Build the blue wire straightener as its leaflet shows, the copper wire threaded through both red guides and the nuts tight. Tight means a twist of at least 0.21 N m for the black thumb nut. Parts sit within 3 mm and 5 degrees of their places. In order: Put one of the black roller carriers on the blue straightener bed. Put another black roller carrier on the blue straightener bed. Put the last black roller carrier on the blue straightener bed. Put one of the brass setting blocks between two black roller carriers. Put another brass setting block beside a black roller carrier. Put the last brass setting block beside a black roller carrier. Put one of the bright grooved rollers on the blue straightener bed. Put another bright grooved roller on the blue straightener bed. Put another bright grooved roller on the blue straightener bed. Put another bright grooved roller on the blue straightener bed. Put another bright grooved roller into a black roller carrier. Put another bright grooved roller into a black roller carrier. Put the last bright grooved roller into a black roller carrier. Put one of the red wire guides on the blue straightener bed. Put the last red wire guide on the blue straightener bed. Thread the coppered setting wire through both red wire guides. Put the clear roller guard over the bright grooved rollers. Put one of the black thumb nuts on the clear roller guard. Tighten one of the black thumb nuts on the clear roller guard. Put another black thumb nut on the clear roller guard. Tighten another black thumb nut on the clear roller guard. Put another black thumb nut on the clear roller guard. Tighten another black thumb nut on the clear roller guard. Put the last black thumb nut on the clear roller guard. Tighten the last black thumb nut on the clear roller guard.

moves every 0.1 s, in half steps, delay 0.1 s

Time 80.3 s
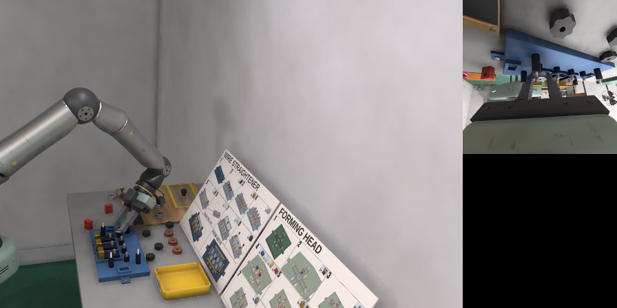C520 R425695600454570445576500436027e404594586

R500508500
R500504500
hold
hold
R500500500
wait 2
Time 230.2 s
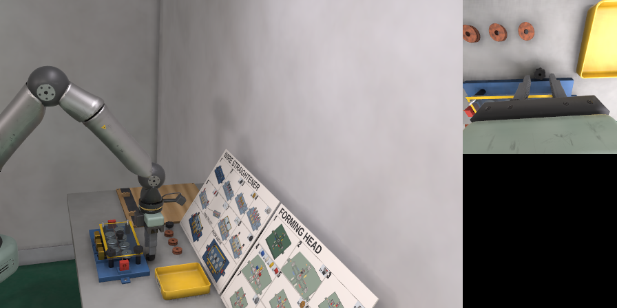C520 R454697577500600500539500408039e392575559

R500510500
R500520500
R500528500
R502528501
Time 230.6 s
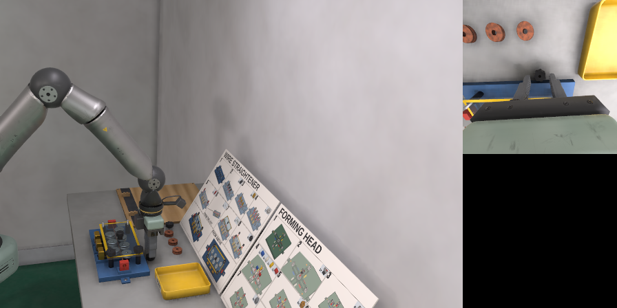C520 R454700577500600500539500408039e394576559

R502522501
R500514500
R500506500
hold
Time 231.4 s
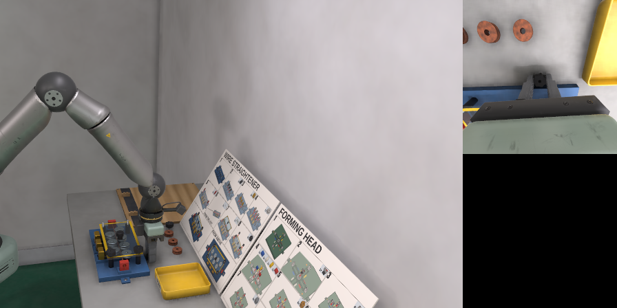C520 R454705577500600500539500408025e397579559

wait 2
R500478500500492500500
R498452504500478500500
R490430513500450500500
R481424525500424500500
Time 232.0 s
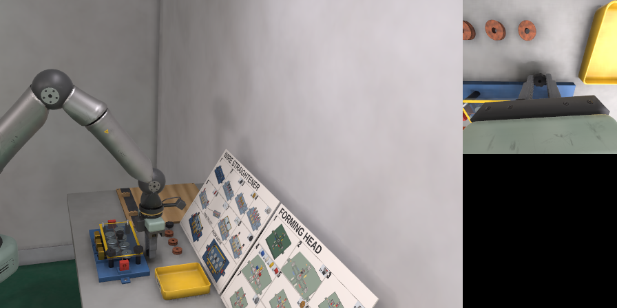C520 R454699578500600500546500411025e394576558

R469436543500412500500
R457454560500410500500e467478491
R443476578499410502500
R434492590499412502500
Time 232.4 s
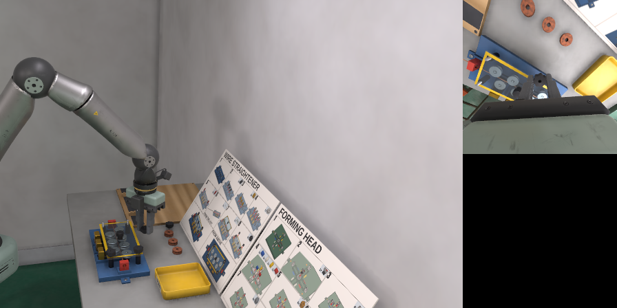C520 R448685587501600500590499457025e384569556

R437500589500420500500
R445502575502430501500
R465512548502448501500
R483520525500464500500
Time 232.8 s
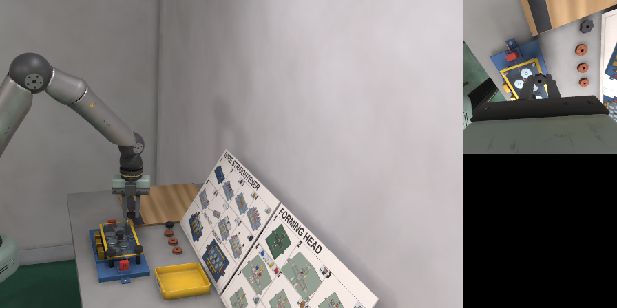C520 R434684605500600500598500517025e382568559

R494514510500482500500
hold
R501500498502500501500
hold
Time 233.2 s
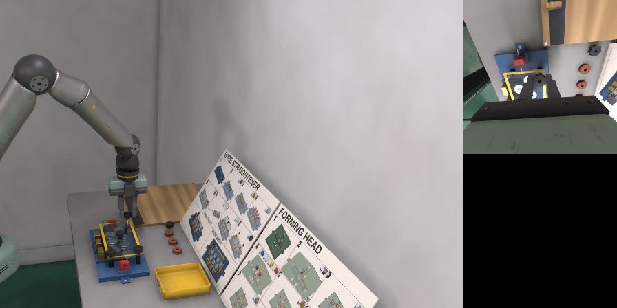C520 R432687609500600500594500534025e384569560

R500500500
hold
hold
R500502500
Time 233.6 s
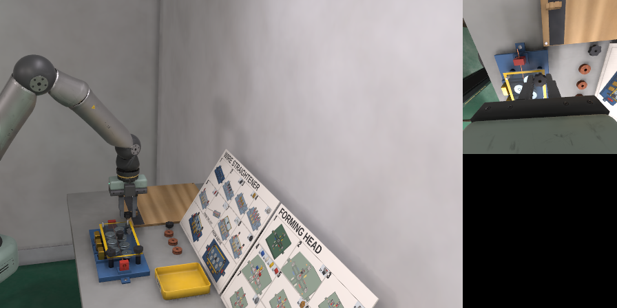C520 R432687609500600500594500534025e384569560

R500506500498500499500
R500510500
R500510500
R498510499
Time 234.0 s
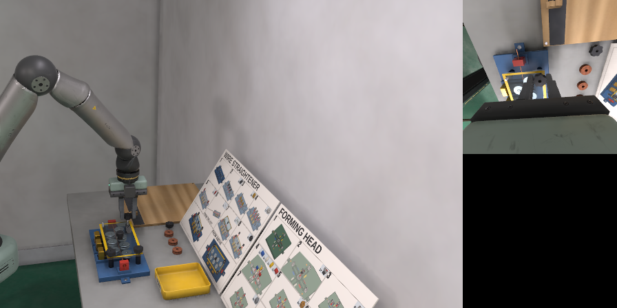C520 R432689609500600500594500534025e384569561

R497510501
R499510502
R502510501
R500508500
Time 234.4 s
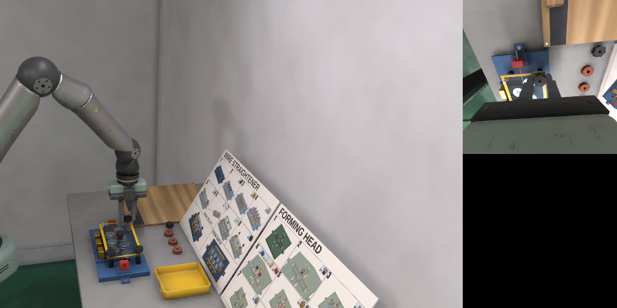C520 R432691609500600499594500534025e386570561

hold
hold
R500504500500548500500
R500502500500598500500
R500502500502614501500e486494524
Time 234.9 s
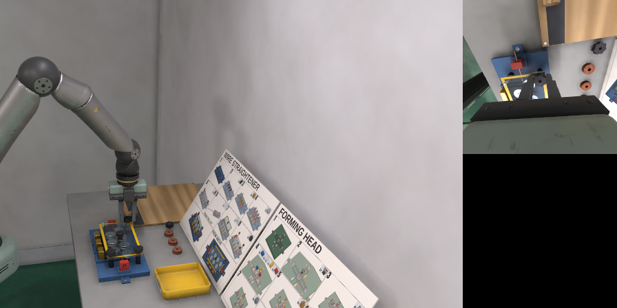C520 R431691609500600500598500519025e385570563

R500502500502614501500
R499502502500612500500
R499502502500614500500
R499502502500614500500
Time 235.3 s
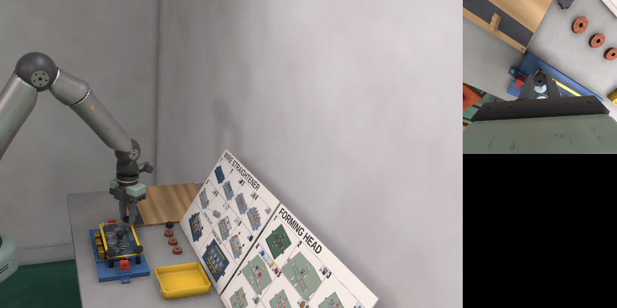C520 R432691609500600500578500438025e381569569

R499502502500614500500e489498521
R499502502500614500500
R499502502500614500500
R499502502500614500500
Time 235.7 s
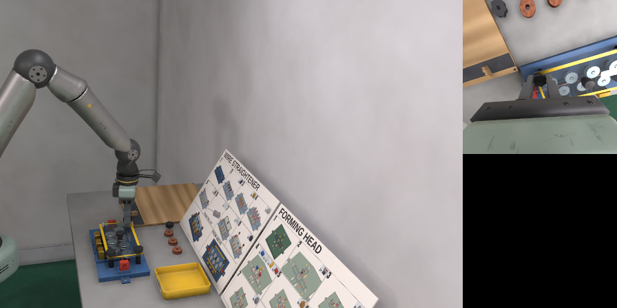C520 R432691609500600500502500400025e378568574

R499502502500612500500
R499502502500612500500
R499502502500614500500
R501502503500614500500
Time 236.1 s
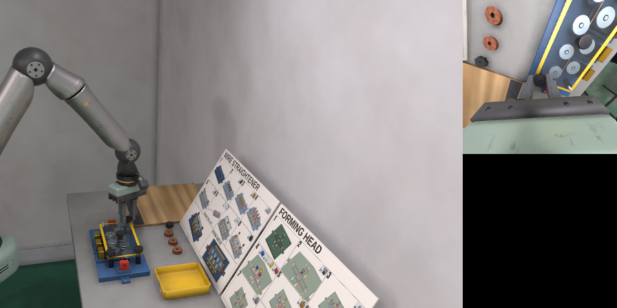C520 R432691609500600500425500434025e375568581

R501502503500614500500e489502521
R501502503500614500500
R502502501500614500500
R502502501500612500500
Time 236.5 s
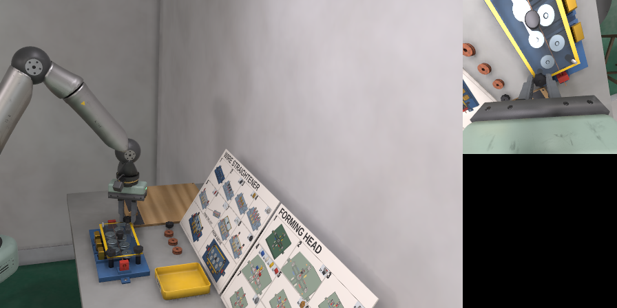C520 R432691609500600500401500516025e372568586

R502502501500604500500
R502502501500566500500
hold
R502502501500504500500
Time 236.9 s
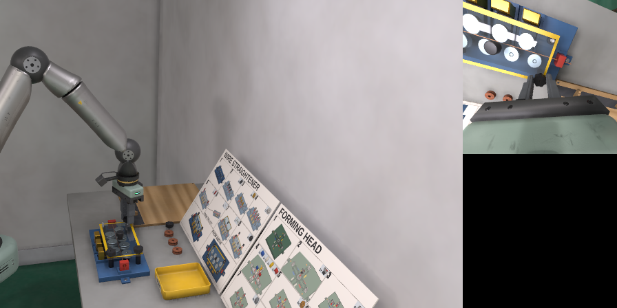C520 R431691609500600500435500576025e369569592

hold
hold
R500500500
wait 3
R500500500500500500515
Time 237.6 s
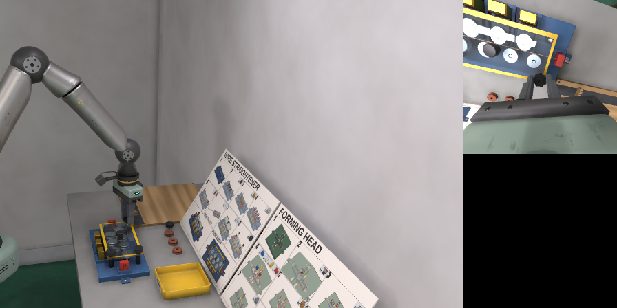C520 R431691609500600500437500578025e369569592

R500500500500500500509
hold
hold
R500500500500496500500
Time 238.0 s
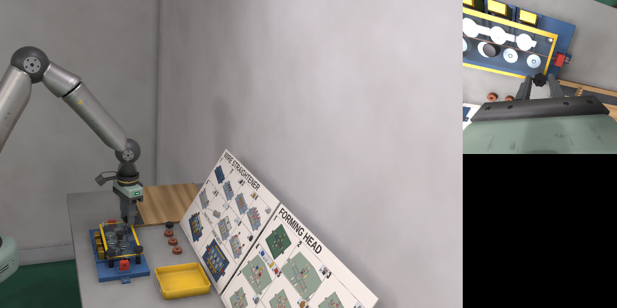C520 R431691609500600500437500578034e369569592

R502502501500462500500
R502502501500418500500
R500500500500396500500
R500500500500392500500
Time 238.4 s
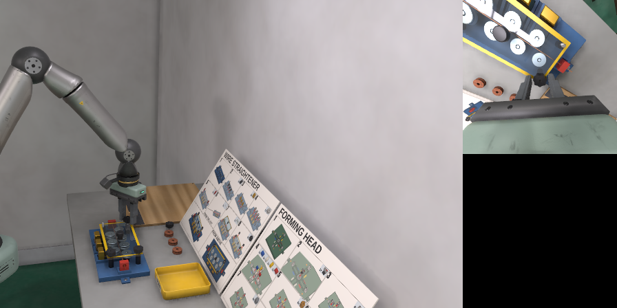C520 R432692609500600500411500545034e370569590

R500500500500392500500
R500500500500392500500
R500500500502392501500e516496468
R499500502502390501500
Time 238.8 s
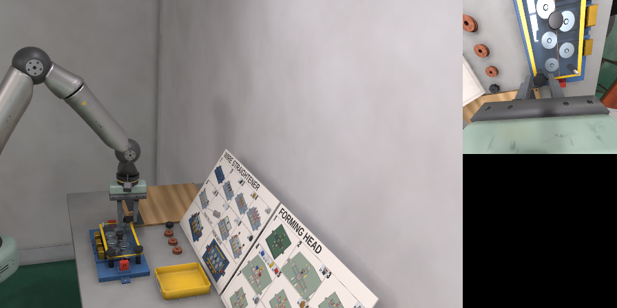C520 R432692609500600500407500464034e373568585

R500500500500390500500
R499500502500392500500
R500500500500392500500
R500500500500392500500
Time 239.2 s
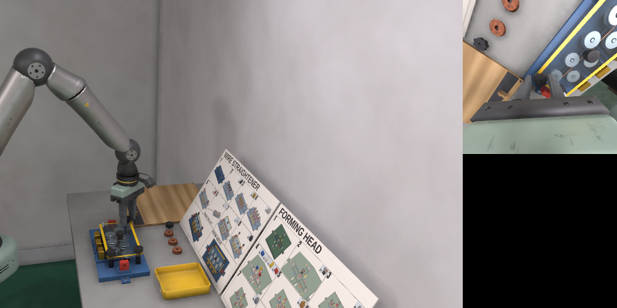C520 R432692609500600500465500406034e376568579

R500500500500392500500e517502470
R500500500500392500500
R499500497500392500500
R498500499499392502500
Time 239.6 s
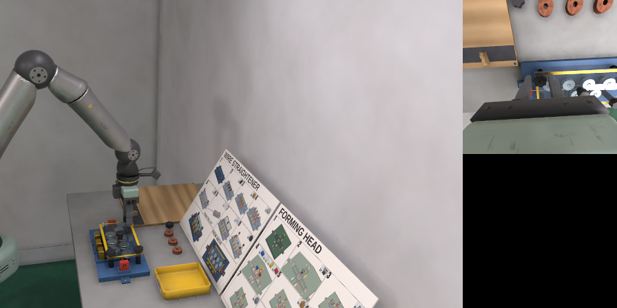C520 R432691609500600500547500412034e379568573

R500500500499392502500
R500500500502392501500
R500500500502392501500e518508466
R500500500500392500500
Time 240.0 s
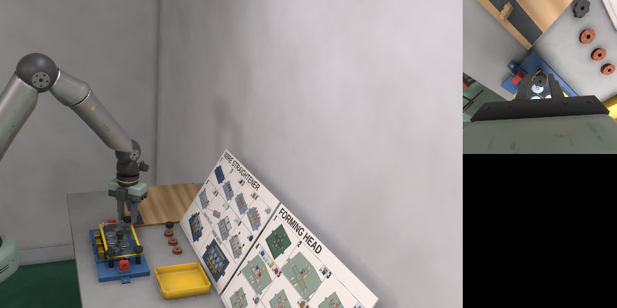C520 R431691609500600500597501476034e383569567

R500500500500392500500
R500500500500392500500
R501500498500392500500
R500500500500390500500e522514464
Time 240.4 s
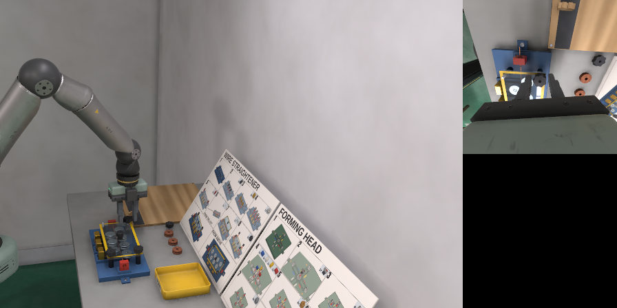C520 R432691609500600500582501557034e386571561

R500502500500392500500
R503502499502396501478
R500500500500428500500
hold
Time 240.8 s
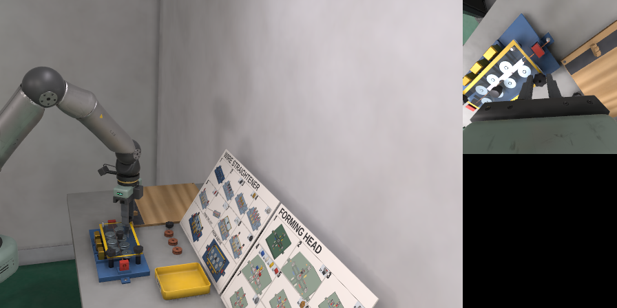C520 R432692609500600500518500598026e391574553

R500500500500496500500
R500500500500502500494
R500500500500520500500
R500500500500544500500
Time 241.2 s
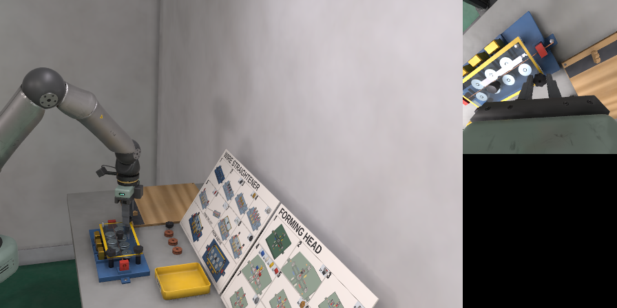C520 R432692609500600499515501599026e392575552

R500500500500574500500
R500500500500600500500
R500500500500610500500
R499500502500612500500e483488530
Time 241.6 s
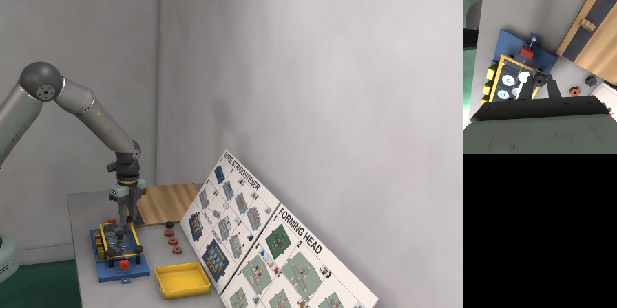C520 R432692609500600500570500571026e389572557

R499500502500614500500
R499500502500614500500
R499500502500612500500
R499500502500612500500
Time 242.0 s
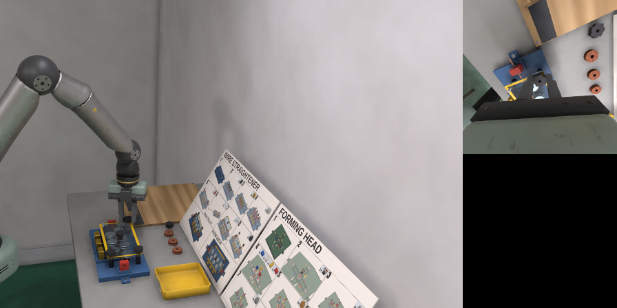C520 R431692609500600500600500492026e384570564

R499500502500614500500
R499500502500612500500e486496524
R499500502500612500500
R501500503500614500500
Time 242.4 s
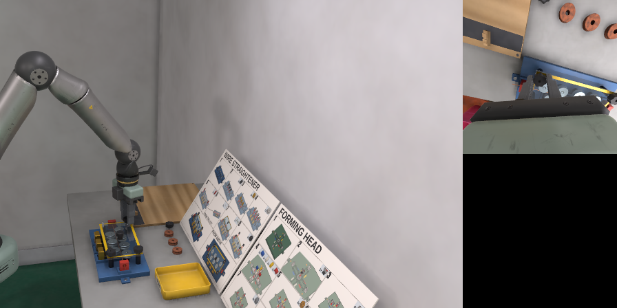C520 R431692609500600500558500418026e381568570

R501500503500614500500
R501500503500612500500
R501500503500612500500e489500521
R501500503500612500500
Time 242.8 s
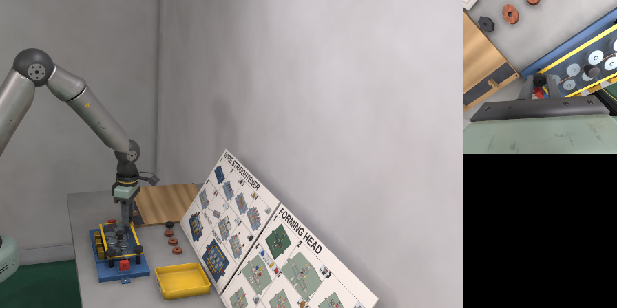C520 R431692609500600500474500403026e377568577

R502500501500614500500
R502500501500614500500
R502500501500612500500
R502500501500612500500
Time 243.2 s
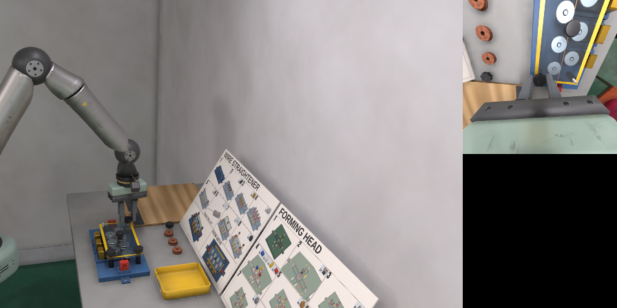C520 R431692609500600500409501458026e374568582

R500500500500614500500
R500500500500614500500e490504524
R500500500499612502500
R500500500500610500500
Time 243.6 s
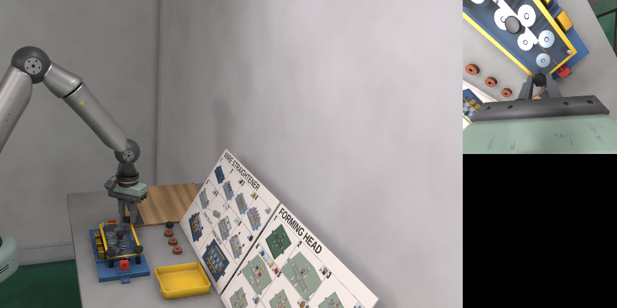C520 R432692609500600500410500543026e371568588

R500500500500574500500
R500500500500528500500
hold
hold
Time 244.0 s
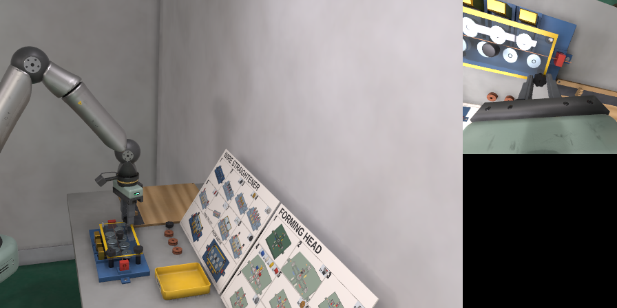C520 R432692609500600500437500578026e369569592

R500500500500500500515
R500500500500500500508
hold
hold
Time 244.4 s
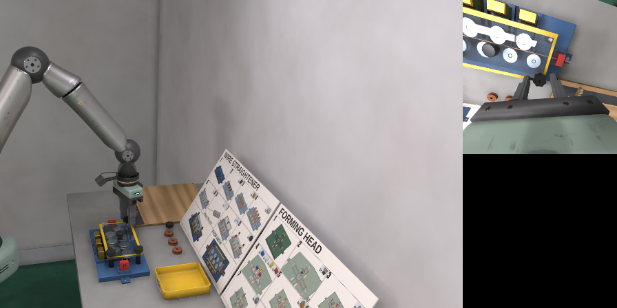C520 R432692609500600500437500578041e369569592

hold
hold
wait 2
R500500500500482500500
R500500500500438500500
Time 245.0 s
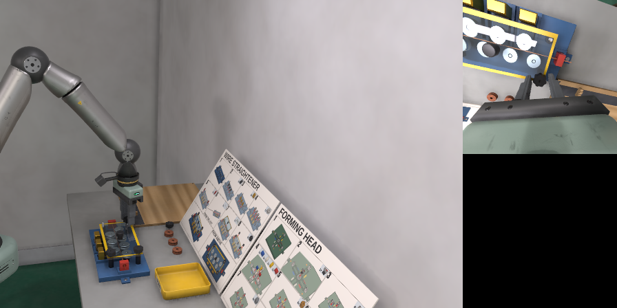C520 R432692609500600500437500578034e369569592

R500500500500402500500
R500500500500390500500
R500500500500388500500e518496468
R500500500500388500500
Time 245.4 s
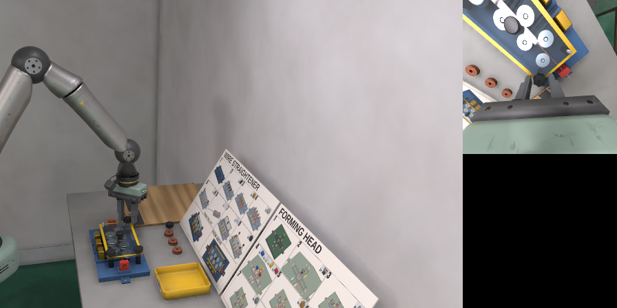C520 R432692609500600500403500524034e371568588

R502500501500388500500
R499500502500388500500
R500500500500388500500
R500500500500388500500
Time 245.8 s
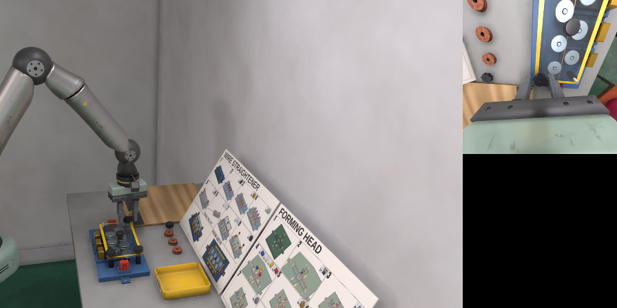C520 R432692609501600500419500441034e375568582

R500500500499388502500e518502468
R500500500499390502500
R501500498502390501500
R500500500502388501500
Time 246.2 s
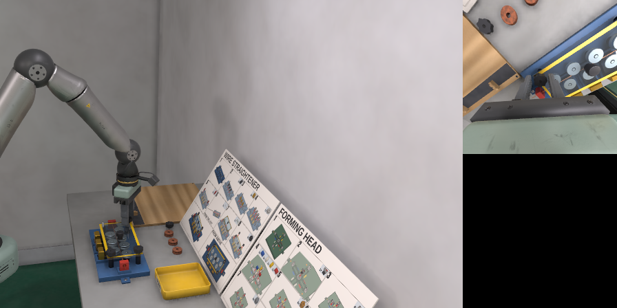C520 R432692609500600500492500400034e378568576

R500500500500388500500
R500500500500388500500
R498500499500388500500
R498500499500388500500e518506468
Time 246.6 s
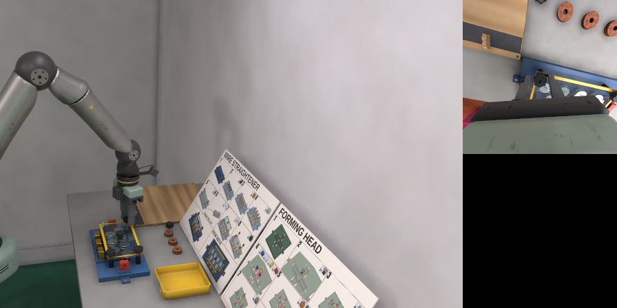C520 R432692609500600500563500422034e381569570

R500500500500388500500
R503500499500390500500
R500500500500390500500
R500500500500388500500
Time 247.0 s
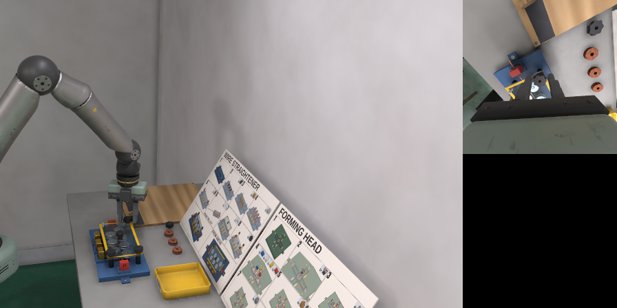C520 R432692609500600500600500509034e385570564

R500500500500388500500
R500500500500388500500e524516462
R500500500500388500500
R501500498502390501500
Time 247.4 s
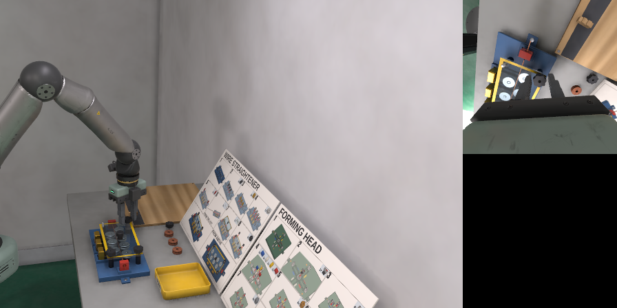C520 R431692609500600499558501582034e389573556

R500500500500406500478
R500502500500450500500
hold
hold
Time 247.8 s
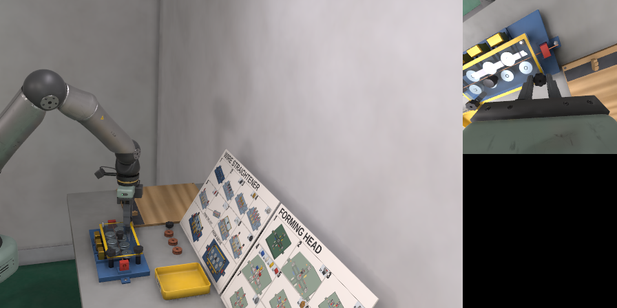C520 R432692609500600500497500600026e393576550

R500500500500510500494
R500500500500530500500
R500502500500556500500
R500502500500584500500
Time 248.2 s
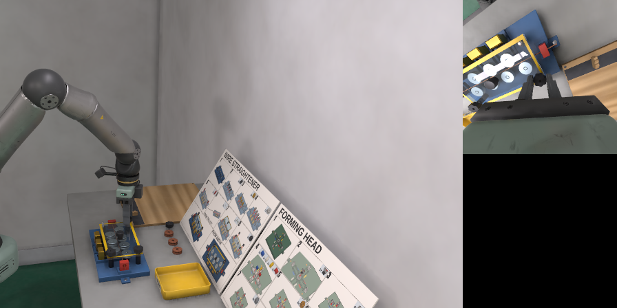C520 R432692609500600500507500600026e392575551

R500502500500602500500
R499502502500608500500
R499502502500608500500e484490528
R499502502500608500500
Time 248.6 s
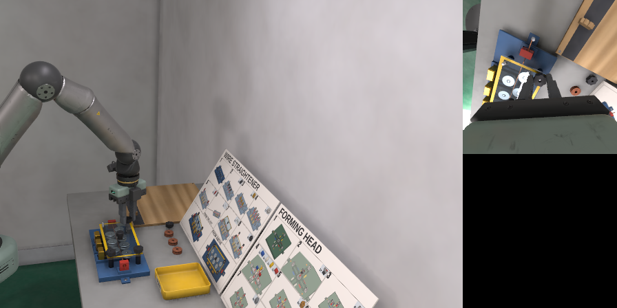C520 R432692609500600500564500577026e388572558

R499502502500608500500
R499502502500608500500
R499502502500606500500
R499502502500606500500
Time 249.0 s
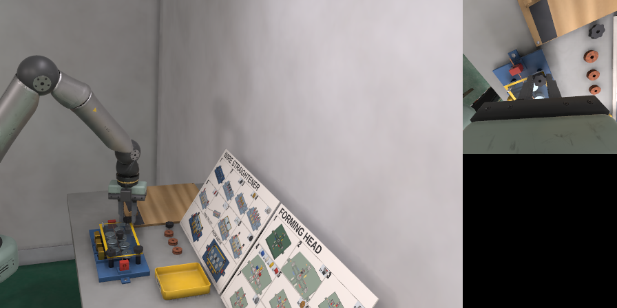C520 R431692609500600500600500493026e384570565

R499502502500608500500
R501502503500608500500e490498524
R501502503500608500500
R501502503500608500500
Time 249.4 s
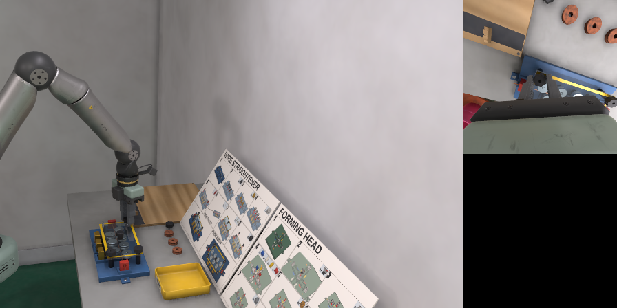C520 R431692609500600500562500422026e380568571

R501502503500608500500
R501502503500606500500
R501502503500606500500
R502502501500608500500
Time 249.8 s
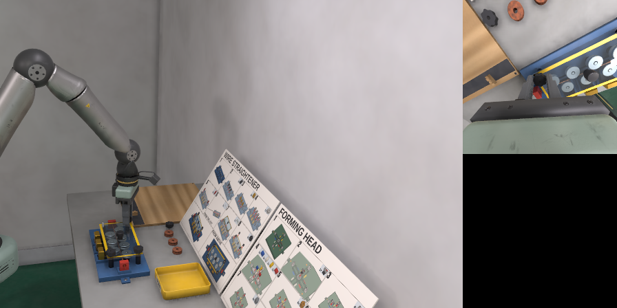C520 R431692609500600500484500401026e377568577

R502502501500608500500e492500520
R502502501500608500500
R502502501500608500500
R502502501500608500500
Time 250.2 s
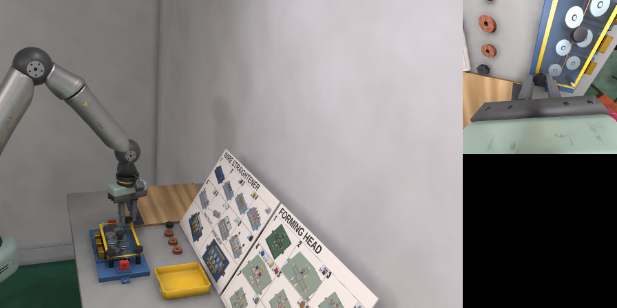C520 R431692609500600500416500445026e375568582

R502502501500606500500
R500502500500608500500
R500502500500608500500e490506524
R500502500499608502500
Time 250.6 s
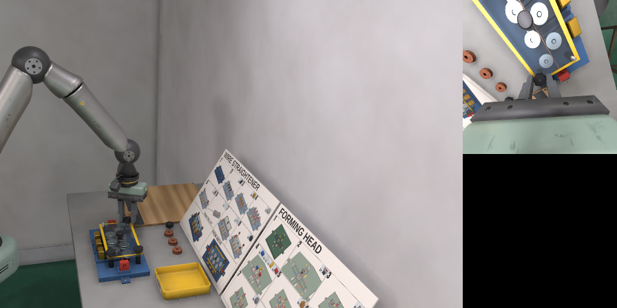C520 R432692609501600500403500525026e371568588

R500502500499590502500
R500502500500548500500
hold
hold
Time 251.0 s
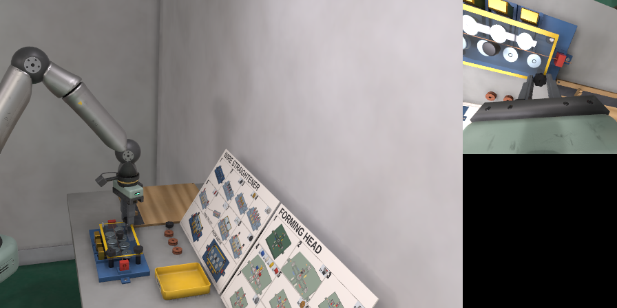C520 R432692609500600500435500576026e369569592

R500502500500500500515
R500502500500500500508
hold
hold
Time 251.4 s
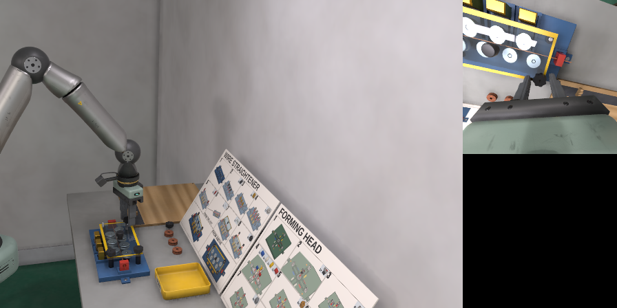C520 R432692609500600500437500578034e369570593

R500500500500496500500
R500500500500460500500
R500500500500414500500
R500500500500392500500
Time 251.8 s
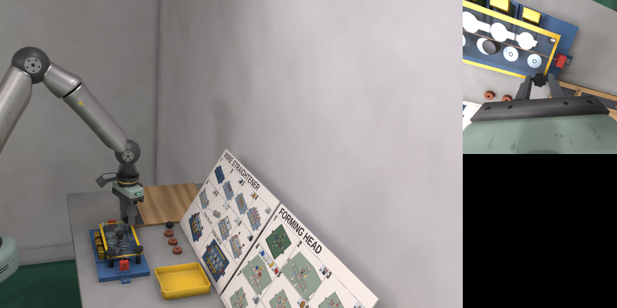C520 R432692609500600500427500569034e370569592

R500500500500388500500
R500500500500386500500e516496466
R500500500500386500500
R500498500500388500500
